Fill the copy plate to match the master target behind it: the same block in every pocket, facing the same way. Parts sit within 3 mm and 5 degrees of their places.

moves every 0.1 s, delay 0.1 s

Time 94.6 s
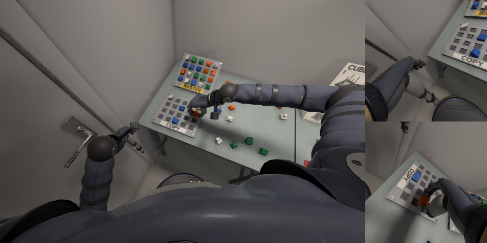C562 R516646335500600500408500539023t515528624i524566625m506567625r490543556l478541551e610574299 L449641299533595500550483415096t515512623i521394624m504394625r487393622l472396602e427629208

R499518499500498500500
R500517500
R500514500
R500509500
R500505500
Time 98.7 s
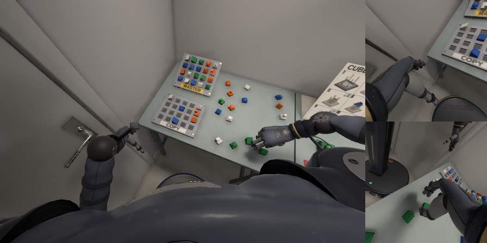C562 R594644286499600500400499495039t515520624i524573625m507574625r490540566l479539560e635540237 L449642299533595500550483415096t515512623i521394624m504394625r487393622l472396602e427629208

R553503469499490500500
R546506474500492500500
R533510481500494499500
R520514489499496499500
R509514495499498499500
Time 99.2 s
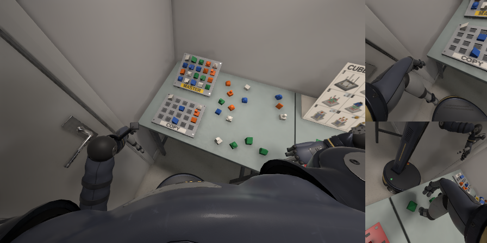C562 R618647272499600501402500480039t515520624i524573625m507574625r490540566l479539560e634539232 L449642299533595500550483415096t515512623i521394624m504394625r487393622l472396602e427629209

R502511499
hold
R500501500
hold
hold
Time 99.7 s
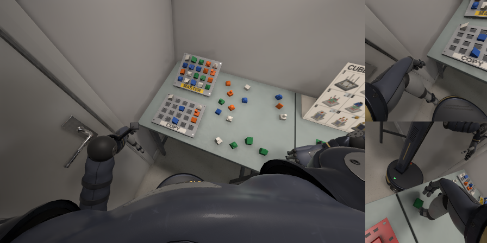C562 R619651271500600500402500479039t515520624i524573625m507574625r490540566l479539560e635540234 L449642299533595500550483415096t515512623i521394624m504394625r487393622l472396602e427629208

R499508501
R499515501
R499517501
R500516501t500503500i500497500m500496500
R500512500t500507501i500493501m500493501
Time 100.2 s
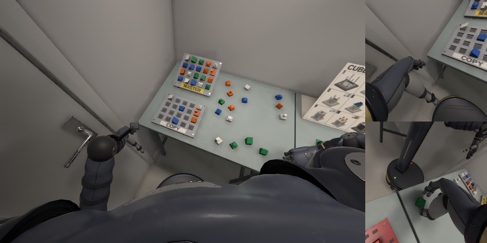C562 R619657271500600500402500479038t515520624i524573625m507574625r490540566l479539560e636544239 L449642299533595500550483415096t515512623i521394624m504394625r487393622l472396602e427629208

R500507500t501504500i499499500m500499500l500500499
R499503499t500501500i500498500m500498500
R499501500t500504500i500495500m500495500
Rt500503500i500496500m500495500
Rt500504500i500496500m500496500
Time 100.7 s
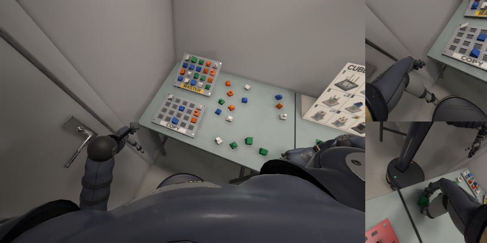C562 R619660271500600500402500479026t515526624i524567626m507567626r490540566l479539559e636545241 L449642299533595500550483415096t515512623i521394624m504394625r487393622l472396602e427629208

R500499500t501504499m499498499
R500495500t501511497i499495498m499495497r500500497l500501498
R500489500t502517495i499492497m499492496l501500497
R500481500m500493497r500500497l501500497
R499475500t501516496i499491498m500493498r500500497l501500498
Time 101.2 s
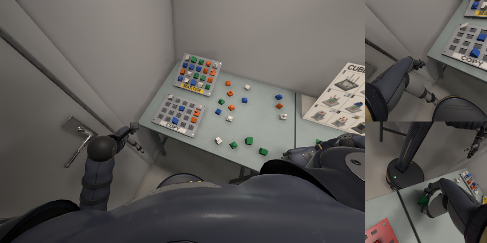C562 R619657271500600500402500479023t515527624i524566625m506565625r490540563l479539557e636544239 L449642299533595500550483415096t515512623i521394624m504394625r487393622l472396602e427629208

R493475502500501500500r500500497l500500498
R485479506500502500500r500500497l500500498
R472484513500504500500
R459489520500507500500r500501497l500501498
R448494525500509501500
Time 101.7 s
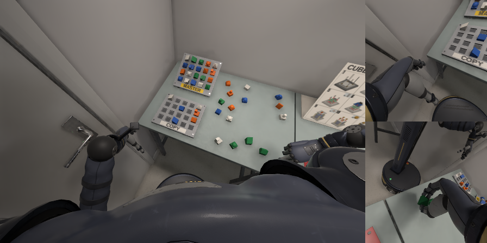C562 R607645277501600500401501485023t515527624i524565625m506565625r491540559l479540553e634538233 L449642299533595500550483415096t515512623i521394624m504394625r487393622l472396602e427629208

R441497528500509501500
R438498529500509500500r499501498l500501499
R438498529500510500500
R439498529500510501500
R439499528500510501500r500502499l500501499
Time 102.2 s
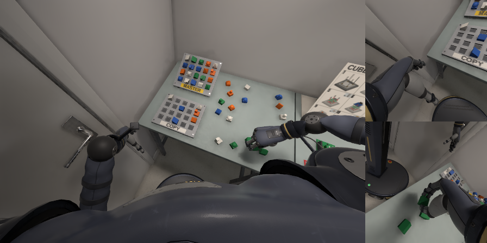C562 R574644293500600500400500503023t515527624i524565625m506565625r490542556l478541552e636545249 L449642299533595500550483415096t515512623i521394624m504394625r487393622l472396602e427629208

R438500528501510500500
R438499529501510500500
R438499529500510500500
R439500529500510500500e477532552
R439500529500511501500e471530552
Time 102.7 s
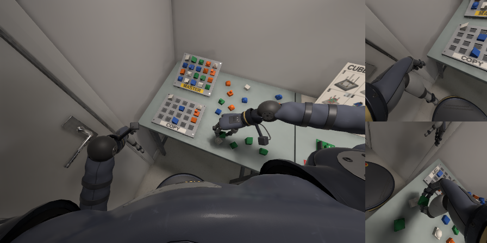C562 R544644308500600500402500519023t515527624i524565625m506565625r490543556l478542551e631559269 L449642299533595500550483415096t515512623i521394624m504394625r487393622l472396602e427629208

R440500529501511500500e466530549
R445501526501509500500e463528543
R454503522500508500500
R468506515500506500500
R481508509501504500500
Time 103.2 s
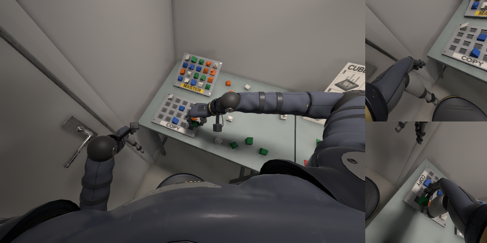C562 R513645323500600499407500536023t515527624i524565625m506565625r490543556l478542551e611576296 L449641299533595500550483415096t515512623i521394624m504394625r487393622l472396602e428629208

R493513504
R499518501
R501518500
R501515500
R500509500
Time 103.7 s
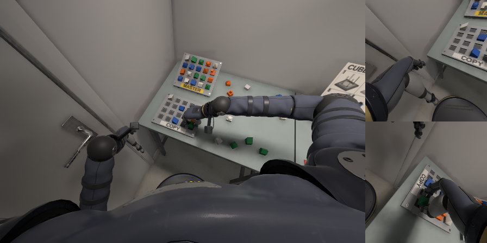C562 R511653324500600500407500537023t515527624i524565625m506565625r490543556l478542551e608581297 L449641299533595500550483415096t515512623i521394624m504394625r487393622l472396602e427629208

R500505499
R500502500
hold
hold
hold
R500502499499501500500
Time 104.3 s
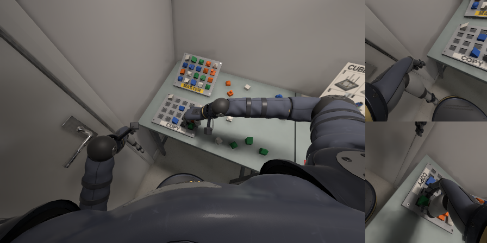C562 R511654324500600500407500537023t515527624i524565625m506565625r490543556l478542551e608582297 L449641299533595500550483415096t515512623i521394624m504394625r487393622l472396602e427629208

R500505499499502501500
R500506500
R501506500
R500506500
R500505500t501512497i499494498m500494498
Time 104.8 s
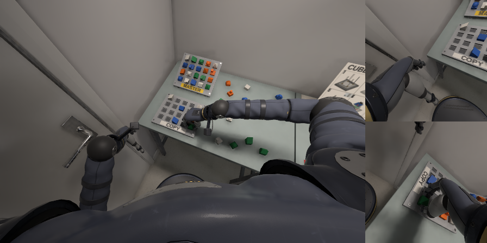C562 R511657324499600499408499539023t515527624i524565625m506565625r490543556l478542551e607584296 L449641299533595500550483415096t515512623i521394624m504394625r487393622l472396602e427629208

R499502500t500504499i500498499m500498499
Rt500499500i500501500m500501500
Rt500498500i500502500m500502500
Rt500497500i500503500m500504500
Rt500497500i500503500
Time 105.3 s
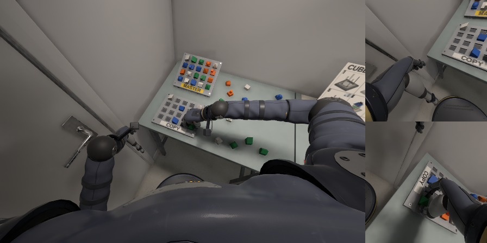C562 R511658324499600499408499539028t515525624i524568625m506568625r490543556l478542551e607584296 L449641299533595500550483415096t515512623i521394624m504394625r487393622l472396602e427629208

hold
R500501500t500498500
R500500500
R500495500
R500488500
R500480500t501500500i500501500m500501500r500498504l500498504
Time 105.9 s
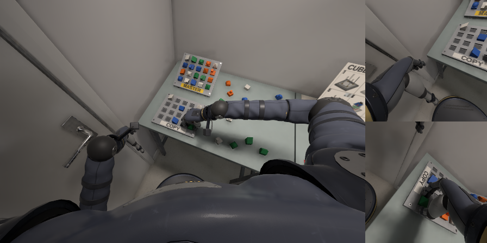C562 R511656324499600499408499539033t514522624i524570625m506570625r490543556l478542551e608583296 L449641299533595500550483415096t515512623i521394624m504394625r487393622l472396602e427629208

R501475500500501500500t500498500i500504500m500504500l500499503
R506475498500503500500t500498500r500498507l501498505
R514481495500507500500r500500504l501500503
R526488490500513500500r500500504l500500503
R539493485499519500500l500500502
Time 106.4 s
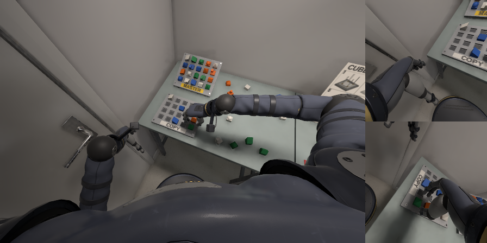C562 R515645323499600500411499546038t515520624i524574625m506574625r490541563l479540556e615578291 L449641299533594500550483415096t515512623i521394624m504394625r487393622l472396602e427629208

R549496481500524500500r500500502
R555498479500527499500l500500501
R557500478500528499500r500499501l500500501
R557500479500528500500r500499501
R557500479500528500500
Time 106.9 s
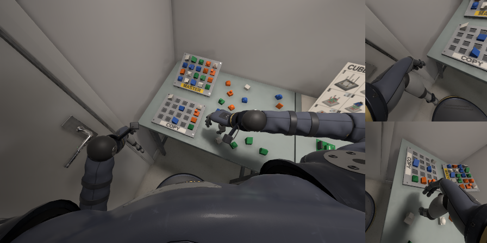C562 R544644311499600500443499582039t515520624i524574625m506574625r490540565l478540559e631564266 L449641299533594500550483415096t515512623i521394624m504394625r487393622l472396602e427629209

R557500479500528499500l501499501
R557501479499528499500
R557501479499528500500e503462476
R557501479500529500500
R556501479500528500500
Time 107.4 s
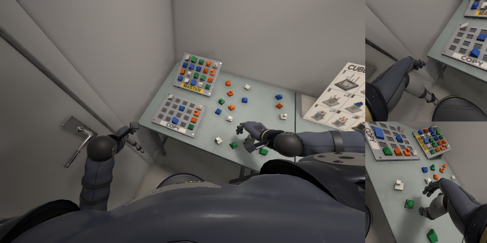C562 R575643299499600500493500600039t515520624i524574625m506574625r490540566l479539560e635541251 L449641299533594500550483415096t515512623i521394624m504394625r487393622l472396602e427629208

R551504480499525500500
R544506484500522499500
R531510489500516499500
R519513494500509500500
R508513497499504500500
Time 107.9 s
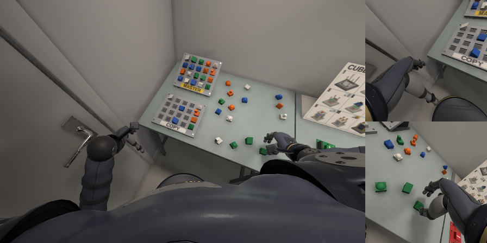C562 R598647290500600501532499595039t515520624i524574625m506574625r490540566l479539560e635535247 L449641299533595500550483415096t515512623i521394624m504394625r487393622l472396602e427629209

R502510499
R500506500
R500502500
hold
hold
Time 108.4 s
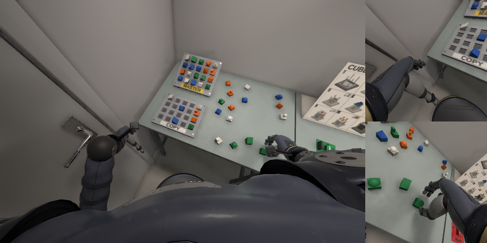C562 R600651290500600500534500594039t515520624i524574625m506574625r490540566l479539560e635538249 L449641299533595500550483415096t515512623i521394624m504394625r487393622l472396602e427629209

R500507501500501500500
R500514501
R499517501
R500517500t500503500i500496500m500496500
R500513500t500510500i500495500m500490500
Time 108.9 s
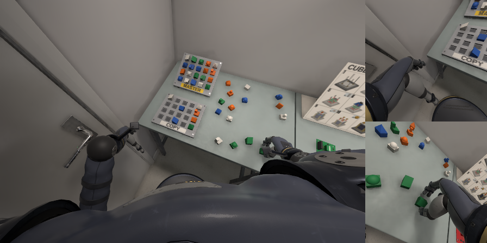C562 R599658290500600500535500594037t515521624i524573625m506573625r490540566l479539560e635544252 L449641299533595500550483415096t515512623i521394624m504394625r487393622l472396602e427629208

R500507500i500495500m500495500
R500503500t500503500i500495500m500495500
Rt500497500i500495500m500499500
Rt501503499i499499499m500497499
Rt501512497i499498499m500496498r500501498l500500498
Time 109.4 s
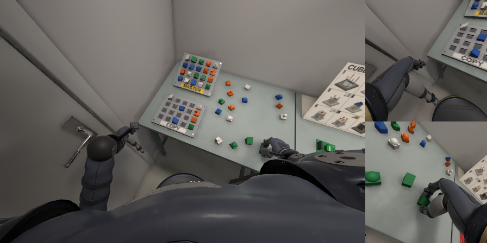C562 R600659290500600500535500594026t515525624i524566625m506566625r490540566l479539560e635546253 L449641299533595500550483415096t515512623i521394624m504394625r487393622l472396602e427629209

Rt502519495i499496498m500493497r500500497
R500495500i499494499r500500497l501500497
R499488500t501515496i499493498m499492497r500500497
R499481500r500500497l501501497
R499476500r500500497
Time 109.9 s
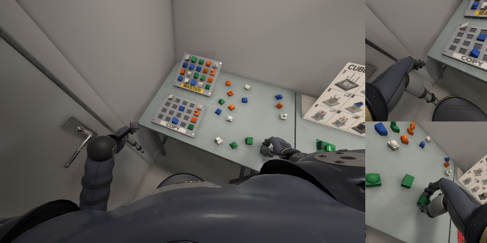C562 R599655290500600500535500594023t515529624i523567625m506566625r490540561l479539556e635542251 L449641299533595500550483415096t515512623i521394624m504394625r487393622l472396602e427629208

R494475503500497500500r500500497l500500498
R486478507500494500500r500501497l500500498
R472484514500489500500
R459489520500483500500
R449494525500478500500r499501498l500501499
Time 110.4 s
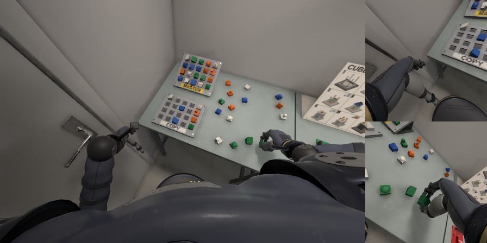C562 R588645296500600500519500598023t515528624i523567625m506566625r491541558l479540553e635538250 L449641299533595500550483415096t515512623i521394624m504394625r487393622l472396602e427629209

R443497529500476500500
R441498530501475500500
R440498530501475500500r500501499l500501499
R440499529500475501500
R440499529500474501500
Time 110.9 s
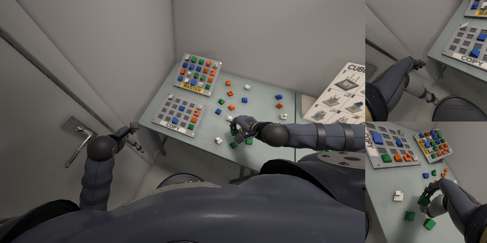C562 R556644312500600500472500596023t515528624i523567625m506566625r490542556l478541551e632561265 L449641299533595500550483415096t515512623i521394624m504394625r487393622l472396602e427629209

R441499530501474500500e477537541
R441499530501475500500e470531546
R440500529500475500500e466525547
R440500529500475500500e462519547
R440500529501475500500e457513547
